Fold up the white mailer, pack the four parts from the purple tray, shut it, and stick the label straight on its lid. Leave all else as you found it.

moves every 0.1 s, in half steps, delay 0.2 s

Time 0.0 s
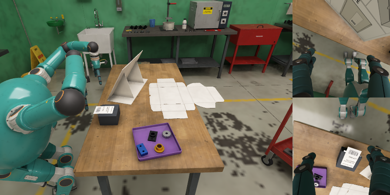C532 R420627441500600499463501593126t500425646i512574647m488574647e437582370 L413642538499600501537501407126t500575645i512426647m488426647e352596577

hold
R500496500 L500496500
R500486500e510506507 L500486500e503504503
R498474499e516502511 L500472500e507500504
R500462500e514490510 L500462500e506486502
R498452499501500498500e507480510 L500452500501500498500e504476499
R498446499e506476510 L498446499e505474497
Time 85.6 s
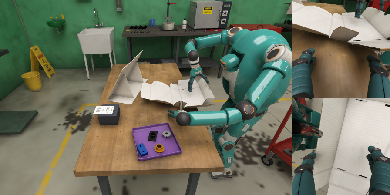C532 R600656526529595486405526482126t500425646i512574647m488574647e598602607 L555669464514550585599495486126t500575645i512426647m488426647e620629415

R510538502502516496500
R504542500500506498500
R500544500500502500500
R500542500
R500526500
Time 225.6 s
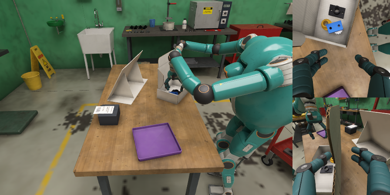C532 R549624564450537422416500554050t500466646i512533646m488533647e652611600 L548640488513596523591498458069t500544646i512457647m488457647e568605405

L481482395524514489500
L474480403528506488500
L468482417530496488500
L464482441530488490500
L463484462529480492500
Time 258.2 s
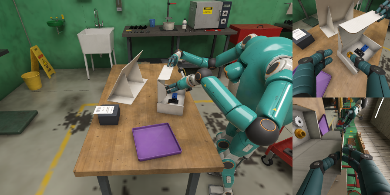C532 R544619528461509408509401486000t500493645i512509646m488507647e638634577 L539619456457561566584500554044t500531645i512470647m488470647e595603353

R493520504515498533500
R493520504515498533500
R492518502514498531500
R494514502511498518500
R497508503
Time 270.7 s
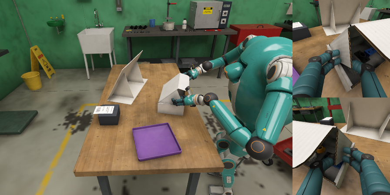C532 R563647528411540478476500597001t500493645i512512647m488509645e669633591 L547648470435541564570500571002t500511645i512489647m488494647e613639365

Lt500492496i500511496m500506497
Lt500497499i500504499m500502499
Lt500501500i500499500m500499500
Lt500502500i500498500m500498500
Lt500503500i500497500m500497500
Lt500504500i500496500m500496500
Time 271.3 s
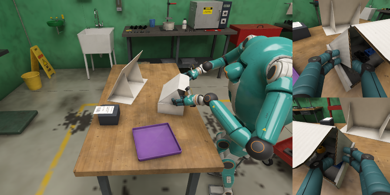C532 R563648528411540478476500597001t500493645i512512647m488509646e669633591 L547648471436541565571500571005t500512645i512488647m488493647e612638365

Lt500506500i500495500m500491500
Lt500503500i500495500
Lt500502500
Li500499500
Li500502500
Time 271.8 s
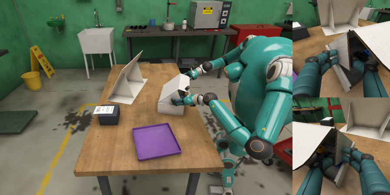C532 R563648528411540478476500597001t500492645i512511647m488509646e669633591 L547648471437542565572500570018t500518645i512481647m488484647e612638365

hold
L504502499500498500500
L521502494500496500500
L543500489500496500500e535514493
L552500486e538510488
L550500487498500499500e531502484
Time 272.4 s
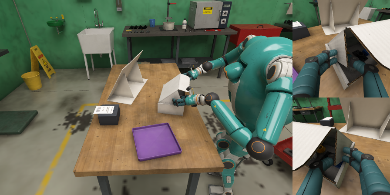C532 R563648528411540478476500597001t500492645i512511647m488509646e669633591 L551648470435542564570500571018t500518645i512482647m488483647e616640365

L545498484492504494500e506482476
L538496478486510487500e478456464
L522494474481518482500e454430458
L504492470478520481500e439410458
Ri500485494 L490490461478518481500e442400460
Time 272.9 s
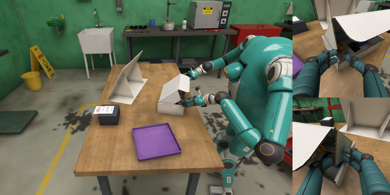C532 R563648528411540478476500597001t500492645i512511647m488509646e669633591 L562647465443552564575500566018t500518645i512483647m488483647e615632357

L480492458479514483500e455406464
L484492471487508491500
hold
hold
hold
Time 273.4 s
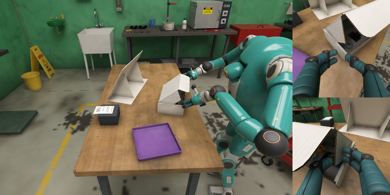C532 R563648528411541478476500597001t500492645i512511647m488508646e669633591 L560646457456567560581501558018t500518645i512483647m488483647e606614350

L491500480492506494500t500504500i500496500m500496500
L479498460484510488500t500513500i500488500m500488500
L473492451482512486500t500520500i500480500m500480500
L476488455482514486500t500525500i500475500m500475500
L481474466480520489500
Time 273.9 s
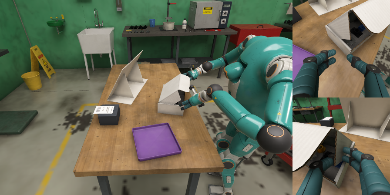C532 R563648528411541478476500597001t500492645i512511647m488508646e669633591 L557645450465575556585500553039t500529646i512473647m488473647e603603347

L487458483481526491500
L492450494481530491500
L495450503481530492500
L496452518484532494500
L497454530484532496500
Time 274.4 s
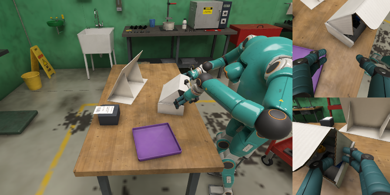C532 R563648528411541478476500597001t500492645i512511647m488508646e669633591 L554635445483586548595500532075t500547646i512454647m488454647e595591350

L500454539485534498500
L501454543485534498500
L501458551484532496500
L500464564485530491500
L501478581488524485500
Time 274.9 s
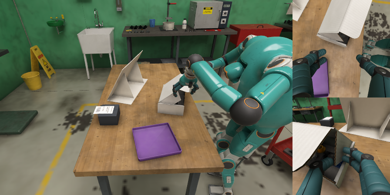C532 R563648528411541478476500597001t500492645i512511647m488508646e669633591 L554623456500593538600500501076t500547646i512454647m488454647e579589366

Ri500485494m500499500 L503494597490518478500
L503502605489514476500
L503504605489512476500
L502504603492512477500
L502506601492512477500
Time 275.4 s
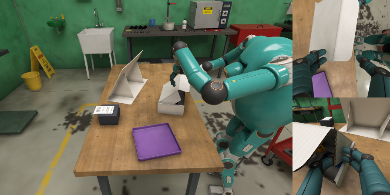C532 R563648528411541478476500597001t500492645i512511647m488509646e669633591 L555621481524594526597480485076t500547646i512454647m488454647e565588399

L501508591492510479500
L501514574495508483500
L498526548497504490500
L496536524499502496500
L494540508
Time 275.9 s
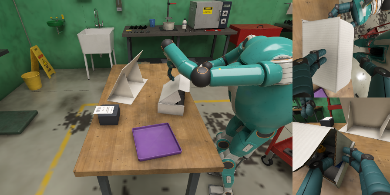C532 R563648528411541478476500597001t500492645i512511647m488509646e669633591 L556624502542589517590462478076t500547646i512454647m488454647e564588427

L494540502500500500500
L496524499
hold
L500502500
L500502500
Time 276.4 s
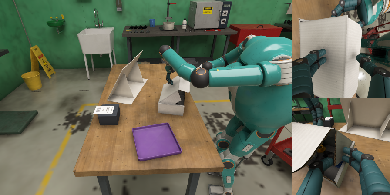C532 R563648528411541478476500597001t500492645i512511647m488509646e669633591 L555631503542589517590462478076t500547646i512454647m488454647e565591428

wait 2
Rt500506497i500492497m500500499
Rt500501500i500499500m500499500
Rt500499500i500502500m500502500
Rt500497500i500503500m500503500
Rt500496500i500504500m500504500
Rt500492500i500506500m500507501
Rm500505501
Ri500502500
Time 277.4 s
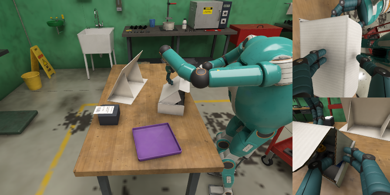C532 R563649528412542477475500597008t500488646i512515647m488512646e669633591 L555631503542589517590462478076t500547646i512454647m488454647e565591428

Ri500499500m500502500
hold
hold
hold
R512500497501498502500
R531500492501496502500e525494508
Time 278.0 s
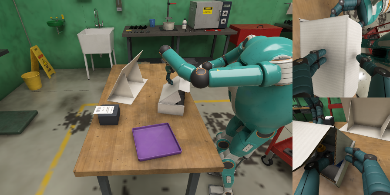C532 R563649528412542477475500597018t500482646i512517647m488517646e669633591 L555631503542589517590462478076t500547646i512454647m488454647e565591428

R547500490500494500500e534490512
R553500488499494498500e536492509
R549500491502494493500e525480518
R545498496505490486500
R535494507507484480500
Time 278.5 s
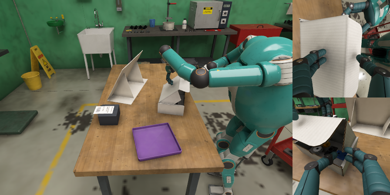C532 R574649525414543474471500596018t500482646i512517647m488517646e676630594 L555631503542589517590462478076t500547646i512454647m488454647e565591428

R524494519510480475500
R512490530511480472500
R507492542512484474500 Lm500501500
R503490551512486476500
R502490553511486479500
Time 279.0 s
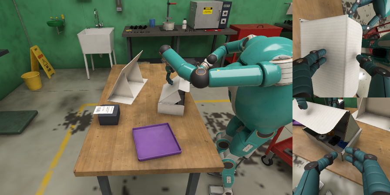C532 R581648532430563467456499590018t500482646i512517647m488517646e671605606 L555631503542589517590462478076t500547646i512454647m488454647e565591428

R500490554511488479500
R499492552511488479500
R479494553507488480500
R443500557497490482500
R416504557489492482500
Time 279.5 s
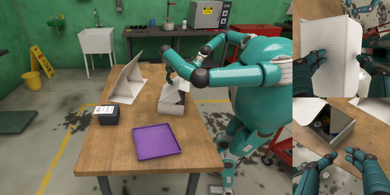C532 R580646547448578467447500584018t500482646i512517647m488517646e669585610 L555631503542589517590462478076t500547646i512454647m488453646e565591428

R407506556485494481500 Lm500502500
R414506541482500480500
R425508520480510478500
R437510504477516477500
R445512496479520477500
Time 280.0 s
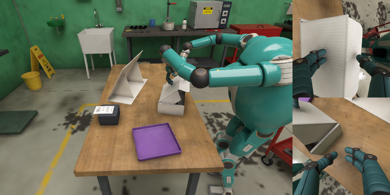C532 R558647558463581454448523582018t500482646i512517647m488517646e651593605 L555631503542589517590462478076t500547646i512454647m488454646e565591428

R450512492479522477500
R450510492480522478500
R451510494480522478500 Lm500502501
R450512492479522477500
R452512490479522477500
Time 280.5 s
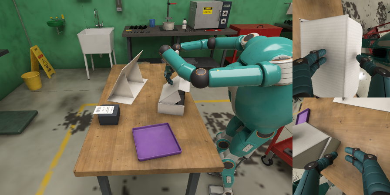C532 R544650557470578444471548583018t500482646i512517647m488517646e635599597 L555631503542589517590462478076t500547646i512454647m488453646e565591428

R452512490481522476500
R454514481482522478500
R455518462482520478500
R461522440484518477500
R470526417487516481500e461510453
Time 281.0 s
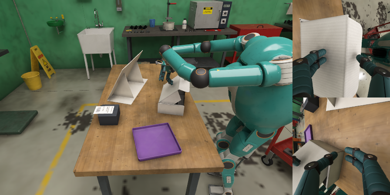C532 R531654551475572436500566575018t500482646i512517647m488517646e620602584 L555631503542589517590462478076t500547646i512454647m488454647e565591428

R477528407490514484500e470512458 Lm500502500
R481526412492512486500e472514458
R491520428493508487500
R511512454496504493500
R517506477
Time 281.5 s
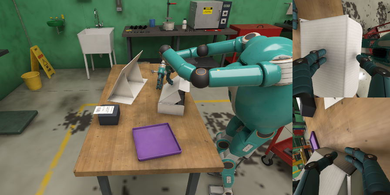C532 R525660529478570432519572567018t500482646i512517647m488517646e611606572 L555631503542589517590462478076t500547646i512454647m488454647e565591428

R511502493500502500500
hold
hold
L504508499502500508500
L508514500502500516500
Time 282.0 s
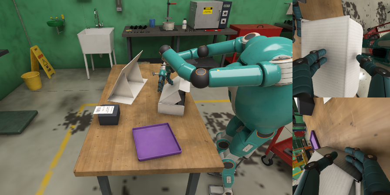C532 R527661526478570432521572566018t500482646i512517647m488518647e613607574 L555631503542589517590462478075t500547646i512454647m488455647e565591428

Rm500499500 L512518499503500518500m500499500e495504474
L512520499503500518500m500499500
L510522499503500518500
L506520500503500518500
L502522499503500518500m500499500
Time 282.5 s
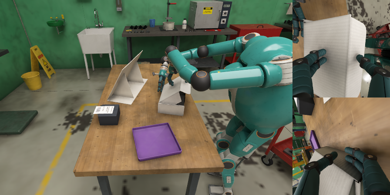C532 R527661526478570432521572566018t500482646i512517647m488517647e613607574 L557635503527594519595478477076t500548646i512454647m488455646e564593422

L498522501505498517500t500499500
L496522501505498517500
Rm500498500 L494520502504500515500t500498500
L492520502503500512500t500497500
L488520501503500510500
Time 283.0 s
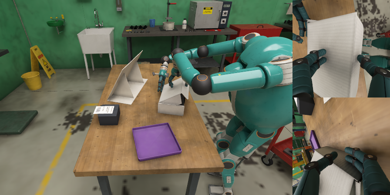C532 R528661526478570432521572566018t500482646i512517647m488517647e613607574 L557641504512597522597493476078t500549645i512454647m488454646e564595418

L484518502t500495500
L482518503
Rm500499500 L484516502501498504500t500493501
L488516501500498506500t500492501
L494518500501498510500t500491501
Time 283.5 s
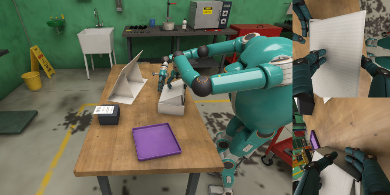C532 R528661526478570432521572566018t500482646i512517647m488517647e613607574 L554644504508597523597498476080t500552645i512454647m488454646e565597418

L498518499504498514500t500493501m500501501
L501518498504498515500t500491500i500503499m500504500
L503516497504498515500t500488500i500506500m500507500
L504516499504500515500t500487500i500506500m500508500
L505516497504500515500t500489500
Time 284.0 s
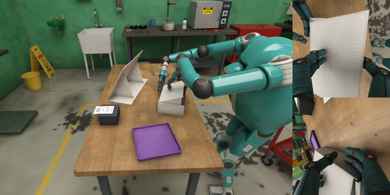C532 R528661526478569432521572566018t500482646i512517647m488517647e613607574 L555648504497597526597509477079t500551645i512457646m488453646e565598415

L505514497504498515500t500492500i500500499m500505500
L505514497504498514500t500495500i500498500m500504500
L502510499502500508500t500497500i500496500m500503500
Lt500498500m500502500
Lt500498500i500497500
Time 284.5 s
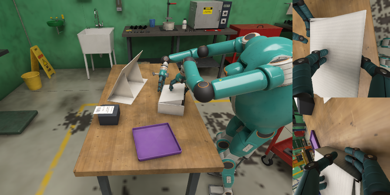C532 R528661526478570432521572566018t500482646i512517647m488517647e613607574 L557650504486595529595521477075t500549645i512458647m488454646e565600412

Lt500498500m500501500
hold
Li500499500
Lt500497500i500499500
Lm500501500
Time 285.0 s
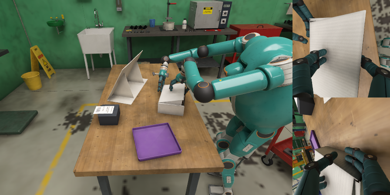C532 R528661526478569432521572566018t500482646i512517647m488517647e613607574 L557650504486595529595521477079t500551645i512456647m488454646e565600412

Lt500497501
Lt500496501
Lt500495501
Lt500493500i500501500m500502500
Rm500499499
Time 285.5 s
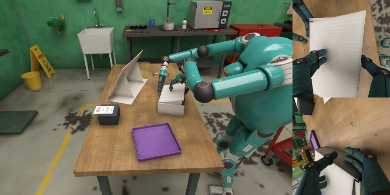C532 R528661526478569432521572566018t500482646i512517647m488517647e613607574 L557651504486595529595521477080t500552645i512455647m488454646e565600412

L494500500499500498500t500496501i500498501m500500501
L492498500498500492500t500502501i500492501m500494501
L497498497497500488500t500507501i500487500m500489501
L507500494497500488500t500506500m500489500e499492502
Rm500500501 L513504494496500486500
L515506496496500485500t500501499
L515512496495500483500
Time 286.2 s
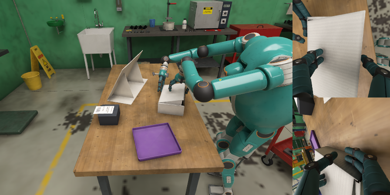C532 R527661526478569432521572566017t500482646i512517647m488516646e613607574 L558650503494596527596513476098t500559646i512444647m488443647e565599413

L513514494495500481500
L517498493493500483500m500505501
L524478489491500490500t500500501m500508502
L538474486488500495500m500509502
L547480481486500495500m500503501
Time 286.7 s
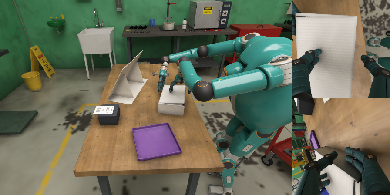C532 R528661526478569431521572566018t500482646i512517647m488517647e613607574 L562650501507597522597499476102t500559645i512443647m488438646e565599414

Rm500500499 L551490480486502493500
L549494481486502493500m500499500
L536506486491500496500
L519518493495500497500
L508518498498500499500
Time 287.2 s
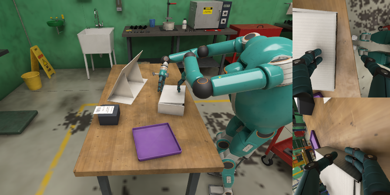C532 R528661526478569432521572566018t500482646i512517647m488517646e613607574 L574646496511599511597492475100t500559646i512443647m488443647e565597416

hold
Lm500500499
hold
Rm500499501
L499506498m500501500
L499510498
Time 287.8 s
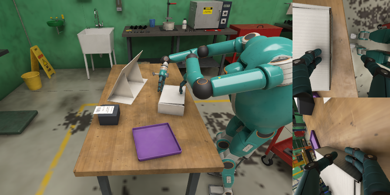C532 R528661526478569432521572566018t500482646i512517647m488517646e613607574 L576649496511599509597492476100t500559646i512443647m488441646e565599416

L499514498
L500514500
L500514500m500501501
L500512500
L500512500
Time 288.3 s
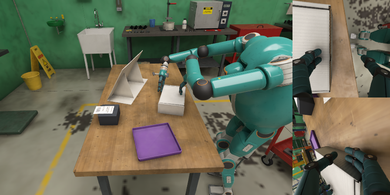C532 R528661526478569432521572566018t500482646i512517647m488517647e613607574 L576652496511599509597492476100t500559646i512443647m488442646e565600416

Rm500499499 L499516498m500501501
L499518498m500501501
R498500501500500500500 L498500501500500500500
L500500500499500496500
hold
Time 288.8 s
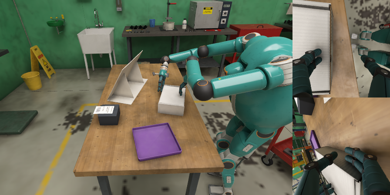C532 R528661526478569431521572566017t500482646i512517647m488517646e613607574 L575652496509599510597494476099t500559646i512443647m488443646e566600416

R500498500
hold
hold
R498496501t500501500i500499500 L499498498t500499500i500501500
R494470502t500506500i500494500m500496501 L499474496501504498500t500491500i500509500m500508500
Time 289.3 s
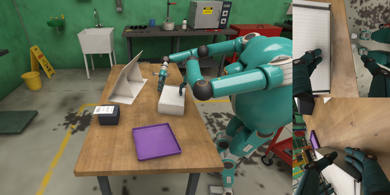C532 R528661526478569432520572566017t500482646i512517647m488516646e613607574 L575652496510599510597493476100t500559646i512443647m488442647e565600416

R488442503 L498448494507508502500t500488500i500512500m500511500
R491426504501498502500t500506500i500494500m500495500 L497446488513514509500i500512500m500511500
R502432506503494505500t500506500i500494500m500494500 L495464483518520514500t500494500i500512500m500511500
R521440509507486513500t500506500i500494500m500494500 L493474481521524517500t500496500i500512500m500511500
R542452510509478520500t500506500i500494500m500494500 L493476481521526517500t500495500i500512500m500511500
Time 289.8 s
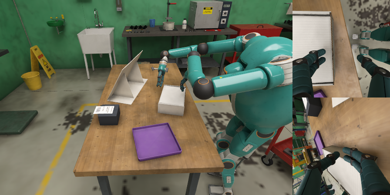C532 R526647527478570432518572567004t500489646i512510647m488511647e612600577 L575642494505598517594501466075t500548646i512456647m488454647e565596410

R553464513511474524500t500501499i500498499m500498499 L493478481519524518500t500493500i500512500m500512500
R559474513511472526500t500505498i500496498m500496498e546484550 L493478481522524519500t500492500i500512500m500512500
R559476511511472524500t500509496i500493497m500493497 L493480481522524519500t500489500i500505500m500512500
R559478511512474524500t500513494i500490496m500490496 L492480479521524517500t500488500i500506500m500506500
R559480511512474524500t500509496i500492497m500493497 L493482481519524518500t500488500m500505500
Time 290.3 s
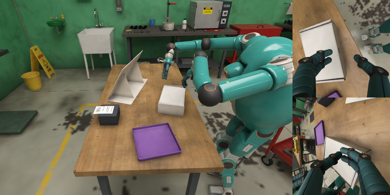C532 R540637530478572434486565575000t500496645i512504646m488505646e624595590 L572636489494593537581525448049t500538646i512473647m488471647e567595395

R559476513511472526500t500501500i500498500m500499500 L493482481521524517500t500498499i500504499m500503499
R559478513511472524500 L493484481521524517500t500494498i500506498m500507498
R559480511512472524500 L491486480521524517500t500497499i500502499m500502499
R559478511512472524500t500501499i500498499m500499500 L491486482521524517500t500492498i500504499m500504499
R559478511513474526500 L493488481522524519500t500490498i500506499m500505499
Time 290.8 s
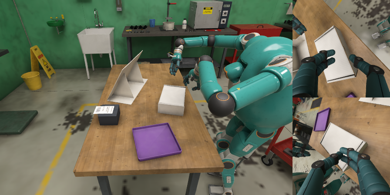C532 R556631533478574437454549574000t500496645i512504647m488505646e637592599 L570631484490583555562548439031t500527645i512478645m488479646e573596378

R559480511511474524500 L493490481522524519500t500500501i500497501m500497501
R559480513511472524500t500502499i500498499 L493492481521524517500
R559480513512472524500t500503499m500498499 L491492482521524517500
R559480511512474524500e555468519 L491492480521526517500
R559480511512474524500 L491492480519526518500
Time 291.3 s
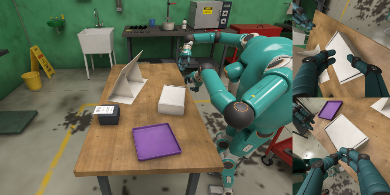C532 R572625537476576440427527563000t500495645i512504646m488505646e652587606 L568628480492568573538569439030t500524645i512477646m488477646e583596363

R559480511513472526500t500502499 L491494482522524519500
R559480511511472526500 L492494484522524519500
R555482512510474522500 L491494482522524519500
R533488508507484513500 L491492482522526519500
R511496501 L492494484519524518500e522526488
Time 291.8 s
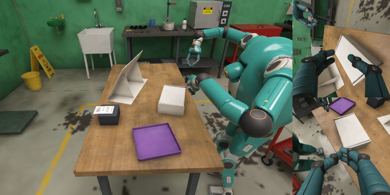C532 R588620540473577442410502544000t500495645i512504647m488504646e669577610 L566625475500552585512585448031t500525645i512476646m488476647e591598354

L494496491511514511500
L497498497
hold
hold
hold
